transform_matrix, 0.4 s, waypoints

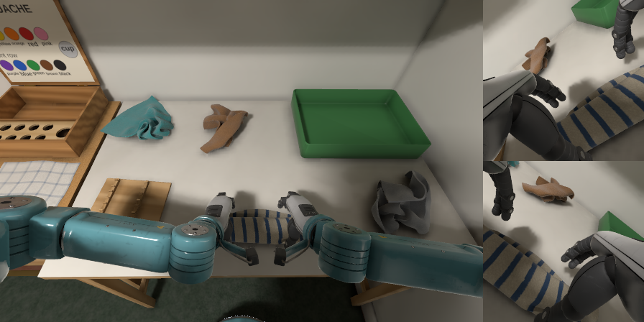R 368 -107 58, 8 15 -98, 100 1 8, 85, tips 15 -3 125, 21 97 126, 4 97 125. L 367 30 57, 8 -15 -99, -100 -1 -8, 84, tips 15 3 124, 22 -97 126, 4 -96 126. Base. Head 0 52. Camera 137 0 596, 62 0 -78, 0 -100 0
right matrix: -0.019 0.997 0.081 0.368 0.988 0.006 0.155 -0.107 0.154 0.083 -0.985 0.058; gripper: 0.085; thumb: 0.015 -0.003 0.125; index: 0.021 0.097 0.126; middle: 0.004 0.097 0.125
left matrix: -0.002 -0.997 0.081 0.367 -0.988 -0.011 -0.152 0.030 0.152 -0.080 -0.985 0.057; gripper: 0.084; thumb: 0.015 0.003 0.124; index: 0.022 -0.097 0.126; middle: 0.004 -0.096 0.126
base: 0.000 0.000 0.000
head: 0.000 0.901

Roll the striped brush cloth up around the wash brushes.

right matrix: -0.019 0.997 0.081 0.368 0.988 0.006 0.155 -0.107 0.154 0.083 -0.985 0.056
left matrix: -0.002 -0.997 0.081 0.367 -0.988 -0.011 -0.152 0.030 0.152 -0.080 -0.985 0.055; gripper: 0.085; index: 0.021 -0.097 0.126; middle: 0.004 -0.097 0.126
base: 0.000 0.001 0.000
head: 0.000 0.909
